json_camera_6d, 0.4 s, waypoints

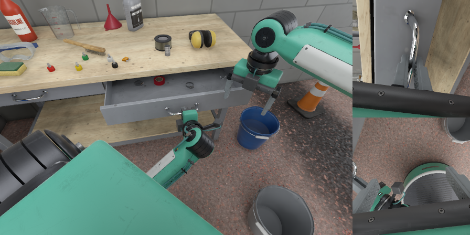R 211 -47 527, 0 66 75, 80 45 -40, 110. L 29 -21 691, -18 -47 87, 5 87 48, 10. Camera 545, 0 -66 -75
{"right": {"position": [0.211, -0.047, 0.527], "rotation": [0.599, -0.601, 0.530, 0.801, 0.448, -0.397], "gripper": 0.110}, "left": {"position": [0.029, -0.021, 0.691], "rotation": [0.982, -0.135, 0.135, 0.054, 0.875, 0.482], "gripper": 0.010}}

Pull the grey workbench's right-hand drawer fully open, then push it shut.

{"right": {"position": [0.211, -0.047, 0.528], "rotation": [0.599, -0.601, 0.530, 0.801, 0.448, -0.396], "gripper": 0.110}, "left": {"position": [0.001, -0.127, 0.784], "rotation": [0.982, -0.137, 0.134, 0.055, 0.872, 0.486], "gripper": 0.000}}
